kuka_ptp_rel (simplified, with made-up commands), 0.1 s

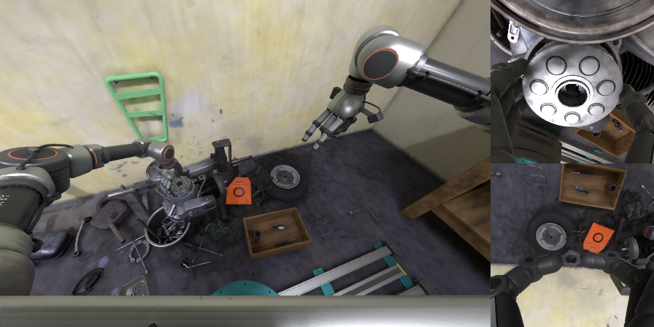R joints 96 52 -80 116 100 -102 -49, 543 -279 777, 0 0 -100, -43 90 0, 18, tips 0 -20 129, 23 90 138, 0 16 130, -23 90 138. L joints 76 40 -112 62 -85 58 -19, 610 342 407, 0 0 -100, 75 -66 0, 101, tips 0 60 146, 23 -53 147, 0 -58 147, -23 -55 147. Torso joints 384. Base. Head 0 49. Camera 129 0 1112, 66 0 -75, 0 -100 0

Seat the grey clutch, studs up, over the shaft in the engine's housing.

R: GRIP(2.9)
L: PTP_REL {A1 -0.21, A2 -0.18, A3 0.03, A4 -0.29, A5 0.02, A6 -0.13, A7 -0.09}
L: GRIP(85.8)
